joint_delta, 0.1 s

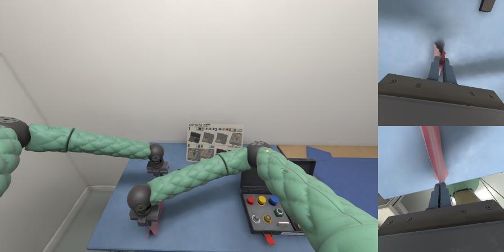R joints 70 8 -105 116 -117 83 -67, 434 192 126, 0 0 -100, -3 -100 0, 2. L joints 87 44 -117 112 75 -64 -109, 664 187 126, 0 0 -100, -2 -100 0, 10. Torso joints 858. Base. Camera 154 7 836, 83 2 -55, 2 -100 0

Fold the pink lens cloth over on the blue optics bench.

R507504508509510506504498 L507498506504509491497495 B500500500
